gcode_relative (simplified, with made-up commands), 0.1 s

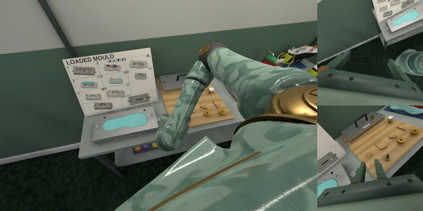R 319 -307 89, 48 -64 -60, -82 -58 -3, 26. L 365 324 398, 53 -20 -83, -77 -53 -36, 110. Base. Head -37 52. Camera 109 -45 590, 49 -37 -79, -60 -80 0

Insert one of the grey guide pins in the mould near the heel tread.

T1 G91 G1 X-3.3 Y-4.9 Z-2.7 A-0.3 B0.0 C0.3 S26.0
